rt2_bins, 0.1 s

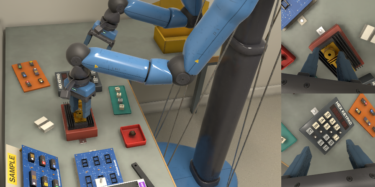R 407 -224 153, 40 -3 -92, 80 -48 36, 78. L 514 69 110, 0 1 -100, 67 -75 0, 40. Base. Camera 633 949 895, -28 -73 -62, -95 29 8

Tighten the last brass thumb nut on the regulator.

0 125 123 127 127 126 128 43 128 128 125 127 128 129 155 128 128 128
